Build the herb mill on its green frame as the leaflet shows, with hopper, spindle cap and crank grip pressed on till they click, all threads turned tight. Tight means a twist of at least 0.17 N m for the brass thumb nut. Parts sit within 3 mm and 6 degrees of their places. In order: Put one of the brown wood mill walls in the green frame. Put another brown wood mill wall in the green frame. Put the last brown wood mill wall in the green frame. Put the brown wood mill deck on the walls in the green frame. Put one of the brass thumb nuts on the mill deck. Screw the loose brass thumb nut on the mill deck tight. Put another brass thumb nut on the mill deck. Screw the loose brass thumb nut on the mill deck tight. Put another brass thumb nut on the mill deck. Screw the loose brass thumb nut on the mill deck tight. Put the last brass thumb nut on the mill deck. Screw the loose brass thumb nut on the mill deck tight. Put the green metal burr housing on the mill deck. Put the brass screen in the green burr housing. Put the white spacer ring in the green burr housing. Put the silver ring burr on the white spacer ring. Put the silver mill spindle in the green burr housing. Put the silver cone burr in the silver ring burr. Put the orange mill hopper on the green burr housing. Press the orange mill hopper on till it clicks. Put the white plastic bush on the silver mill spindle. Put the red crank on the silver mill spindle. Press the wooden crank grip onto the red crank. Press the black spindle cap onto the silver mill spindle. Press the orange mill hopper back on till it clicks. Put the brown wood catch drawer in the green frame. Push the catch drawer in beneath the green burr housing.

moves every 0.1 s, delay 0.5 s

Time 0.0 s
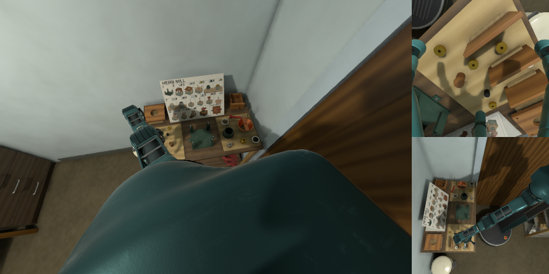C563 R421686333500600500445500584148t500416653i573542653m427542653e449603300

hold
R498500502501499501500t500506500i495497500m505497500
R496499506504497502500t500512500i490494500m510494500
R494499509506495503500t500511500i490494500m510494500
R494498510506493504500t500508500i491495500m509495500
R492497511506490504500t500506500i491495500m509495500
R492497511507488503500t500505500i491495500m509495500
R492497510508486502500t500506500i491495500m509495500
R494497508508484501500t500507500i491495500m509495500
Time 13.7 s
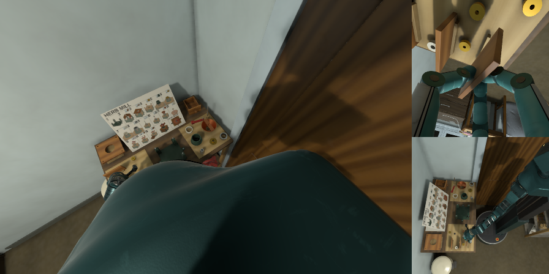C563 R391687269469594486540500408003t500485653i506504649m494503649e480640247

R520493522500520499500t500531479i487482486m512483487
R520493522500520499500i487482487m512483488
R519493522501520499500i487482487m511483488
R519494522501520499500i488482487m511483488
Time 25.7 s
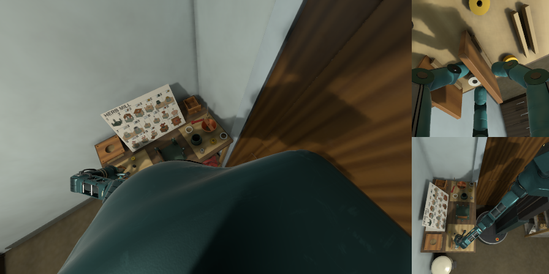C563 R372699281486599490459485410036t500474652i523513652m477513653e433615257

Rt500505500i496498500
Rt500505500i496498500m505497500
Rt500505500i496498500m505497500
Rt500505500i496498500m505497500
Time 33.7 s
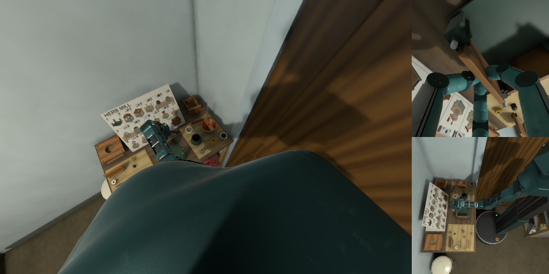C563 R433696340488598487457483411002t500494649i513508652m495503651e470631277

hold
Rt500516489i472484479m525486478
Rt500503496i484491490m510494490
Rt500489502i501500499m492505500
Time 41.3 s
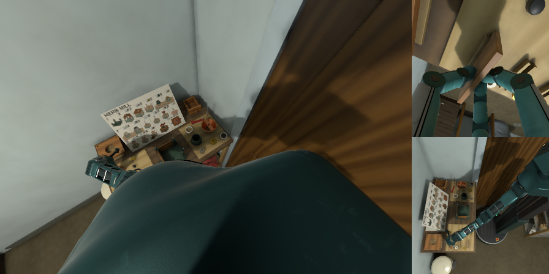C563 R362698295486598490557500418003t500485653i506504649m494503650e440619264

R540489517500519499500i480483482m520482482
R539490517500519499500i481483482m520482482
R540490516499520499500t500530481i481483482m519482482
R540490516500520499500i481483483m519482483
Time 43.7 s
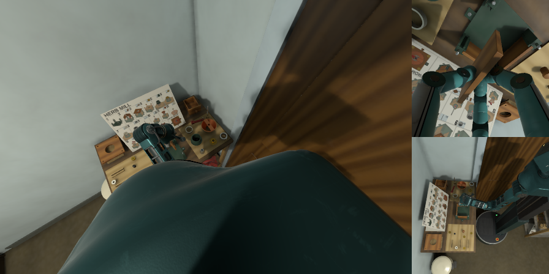C563 R449667331488598513424500434003t500485653i506504649m494503650e478637263

Ri487481486m512480487
Ri487480486m512480487
Ri487480486m512480487
Ri487480486m512480487
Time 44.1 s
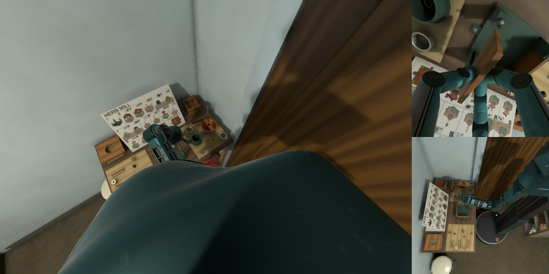C563 R454677333490598514418500443003t500485653i506504649m494504650e481638262

R500502500501501500500t500532478i487480486m512480487
R500506499503501500500i488480486m512480487
R500509498504500500500i488479486m512480487
R500508499i488479486m512480487
R500505499i488479486m512481488
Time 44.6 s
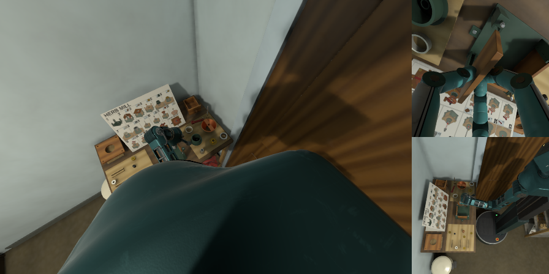C563 R454679333490598514418500442003t500485653i506504649m494504650e481638261

R501502499i488479486m511481488
R501501498499500500500i488479486m511481488
R500501500498500499500i488479486m512481488
R499501501498500498500i489479486m512481488
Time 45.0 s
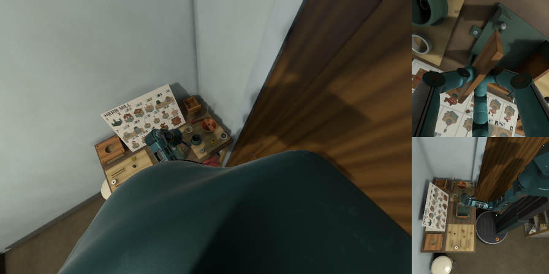C563 R454682333490598518418502443003t500485653i506504649m494504650e482639259

R499501502498500498500t500528483i475486479m526485477
R499501501498500499500
R500501502
R501502501
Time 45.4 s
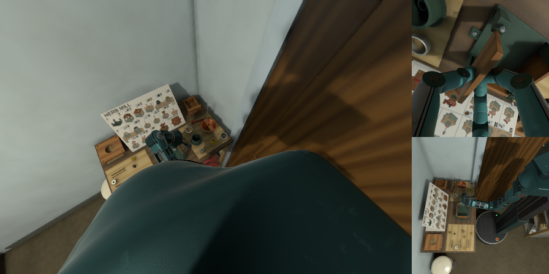C563 R455682332490598517418502443003t500485653i506504649m494504650e482639259

hold
R500500499
R498500499
hold
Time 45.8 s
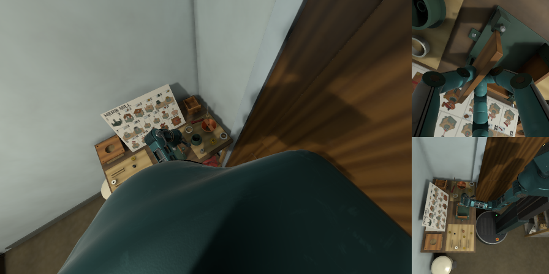C563 R454683333492599515418502443003t500485653i506504649m494503650e481638260

hold
R500501500
R501503500
R501503500
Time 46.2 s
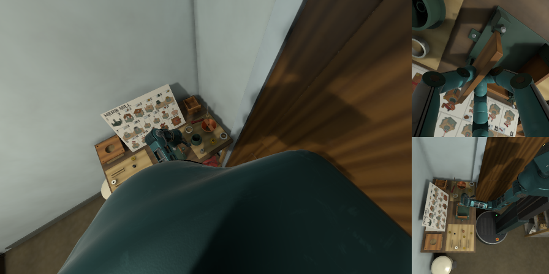C563 R454683333492599515418502443002t500485653i506503649m494503650e481638261

hold
hold
R500508500
R500516500
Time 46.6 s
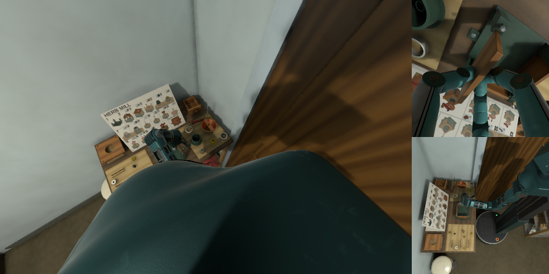C563 R454684333492599515418502443002t500485653i506503649m494503650e481638261

R500521500
R500521500
R501521500
R501520500500500499500
R500515500
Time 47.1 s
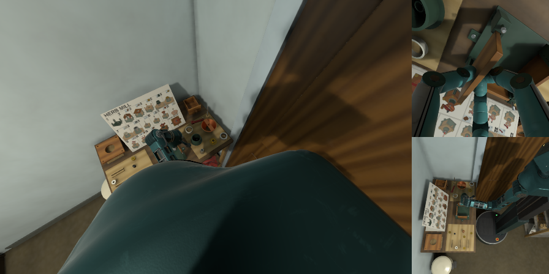C563 R454686333492599514418502443002t500485653i506503649m494503650e481638260

R500510500
R500505500
hold
Rt500529482i476485480m525485478
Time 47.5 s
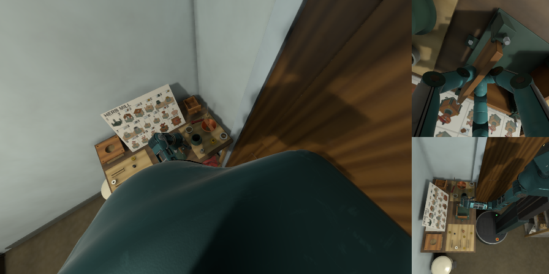C563 R454695333492599514418502443002t500485653i506503649m494503650e482638260

hold
hold
hold
Rt500516492i487492491m514492490
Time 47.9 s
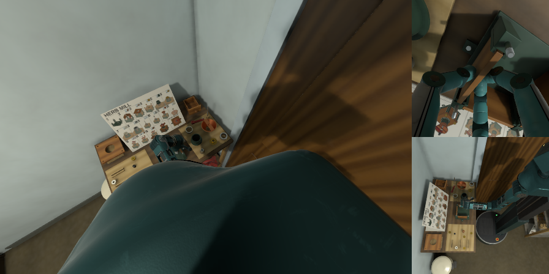C563 R454699333493599514418502443002t500485653i506503649m494503650e481638260

Rt500499500i499500500m501500500
Ri501500500m499500500
Rt500499500i501501500m499501500
Rt500499499i502501499m499501499
Rt500498499m498501499
Rt500493499i510506501m489506500
Ri513507503m486508502
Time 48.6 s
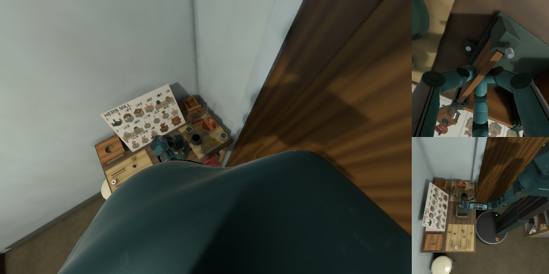C563 R454699333493599514418502443004t500484653i506504650m494504650e481638260

Rt500497500m489506502
Ri505503502m496502502
Rt500501500i501500501
hold
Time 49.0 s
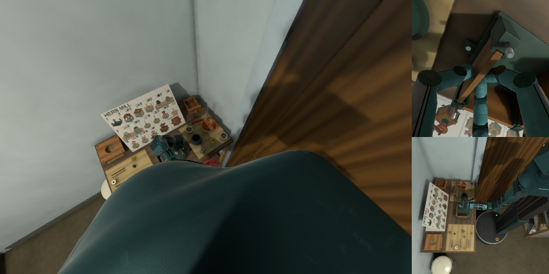C563 R454699333493599514418502443014t500479653i511506650m489506650e481638260

hold
hold
hold
hold
R500500499
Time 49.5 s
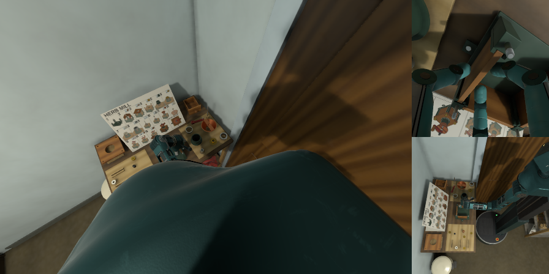C563 R454699333493599514418502443030t500476653i520512653m480512653e481638260

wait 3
R500489500t500495500i505503500m495503500
R499476500t500489500i510506500m490505500
R491465499500496500500t500485500i513508500m487508500
R481461498500492499500t500483500i515509500m485509500
R468465497500486498500t500485500i514508500m486508500
R459472496499483498500t500491500
R454476495499481498500
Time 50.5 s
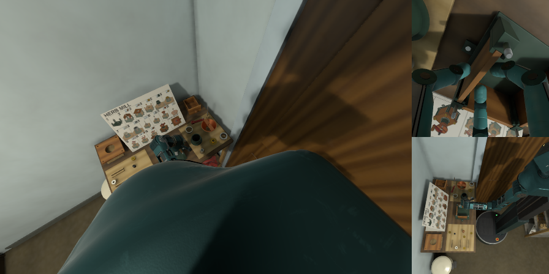C563 R454697333493599514418502443032t500475653i521512653m479512653e482638260

R453476496499480498500
R454477495500480498500
R455477495500481498500
R455477495500481498500
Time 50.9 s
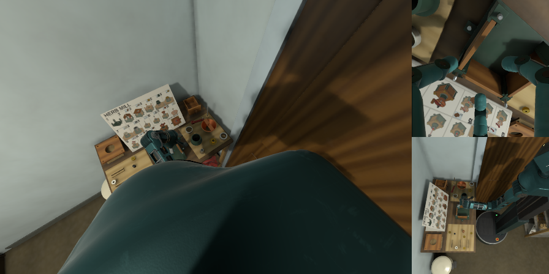C563 R447683332492599514424503435071t500455653i538522653m462522653e478638261

R454477496499480498500
R454477495499480498500
R454476495500481499500
R454476495500481499500
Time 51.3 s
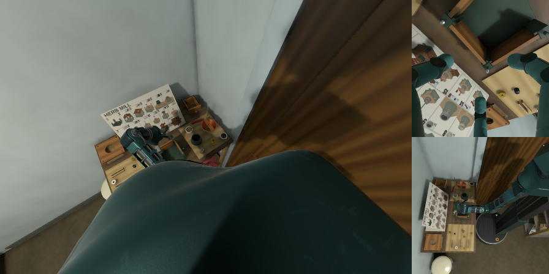C563 R429673330492599511445505416081t500451653i542524653m458524653e470635265

R454477495500481498500
R455477495500480498500
R454477495500480498500
R454476496499481498500
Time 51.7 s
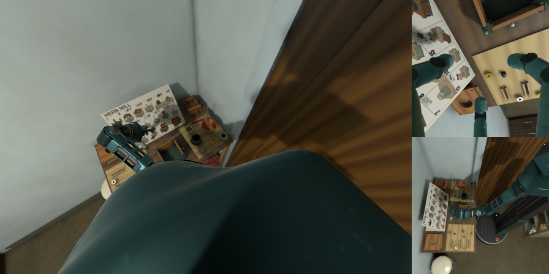C563 R410664328493599508471506405081t500451653i542524653m458524653e459629269

R454476496499481499500
R455476495500481499500
R455477495500480499500
R454477495500481499500
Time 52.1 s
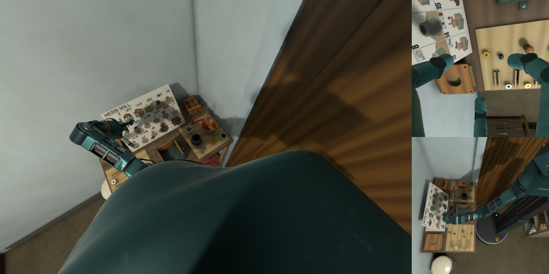C563 R389653325495600506502506400081t500451653i542524653m458524653e443619273

R456478495500482499500
R460482495500483499500
R467489497500486499500
R480500499500491500500
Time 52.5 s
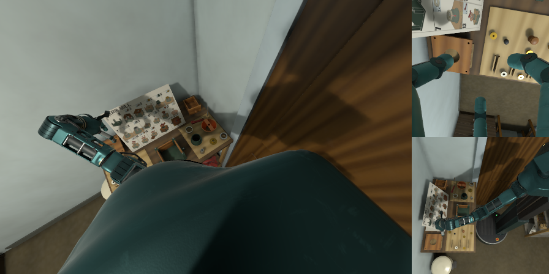C563 R370643323496600504529505404081t500451653i542524653m458524653e431606275

R491509500500496500500
R498510500
hold
hold
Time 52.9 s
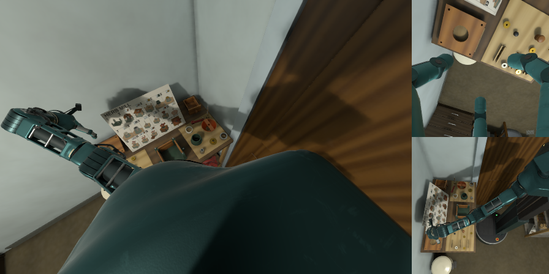C563 R353636321498600503552503415081t500451653i542524653m458524653e421588277

hold
R500503500
R501507500e501509500
R501512500e501515500
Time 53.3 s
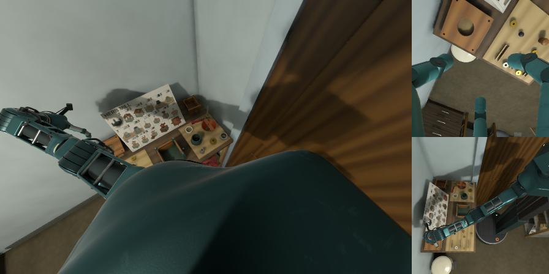C563 R349638321499600503557503418081t500451653i542524653m458524653e420585277

R500517500e500520500
R500521500e500522500
R500526500e500524500
R500529500e501525500
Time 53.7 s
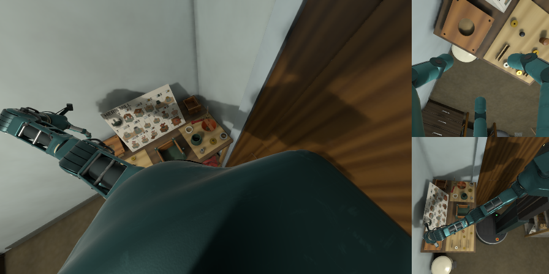C563 R349638321499600503557503418081t500451653i542524653m458524653e420585277

R500529500e500525500
R500526500e501525500
R500525500e500524500
R500524500e500524500
